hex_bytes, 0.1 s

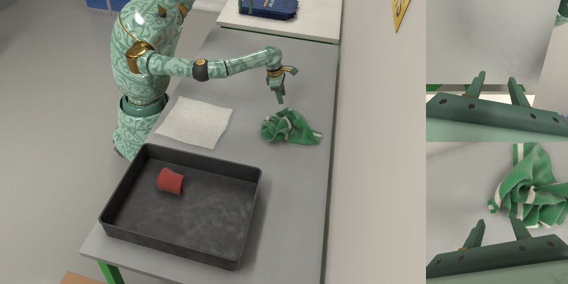R 314 975 1213, 33 94 -12, -29 -2 -96, 54. L 181 860 1810, 0 100 -1, -87 0 49, 50. Base. Camera 1063, 1 72 69, 100 -1 0

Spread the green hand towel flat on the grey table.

8037FD80E80080080081E8008008008008008008B5800800800
